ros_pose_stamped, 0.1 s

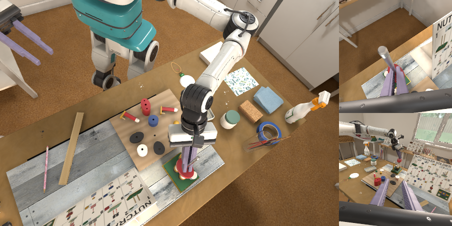R 427 44 337, 6 91 -40, 100 -6 0, 40. L 498 590 201, 42 27 -87, 52 -85 0, 6. Base. Camera 635 518 801, -43 -9 -90, -43 90 11
right_pose: {position: {x: 0.4270, y: 0.0441, z: 0.3365}, orientation: {x: -0.611, y: -0.572, z: -0.397, w: 0.376}}
right_gripper: {position: 0.0402}
left_pose: {position: {x: 0.4983, y: 0.5901, z: 0.2011}, orientation: {x: -0.929, y: -0.263, z: -0.248, w: 0.072}}
left_gripper: {position: 0.0063}
base: {forward: 0.0000, left: 0.0000, turn_left: 0.000}

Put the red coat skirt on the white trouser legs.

right_pose: {position: {x: 0.4267, y: 0.0439, z: 0.3365}, orientation: {x: -0.611, y: -0.572, z: -0.397, w: 0.376}}
left_pose: {position: {x: 0.4983, y: 0.5901, z: 0.2001}, orientation: {x: -0.928, y: -0.268, z: -0.249, w: 0.069}}
left_gripper: {position: 0.0002}
base: {forward: -0.0001, left: 0.0000, turn_left: 0.000}
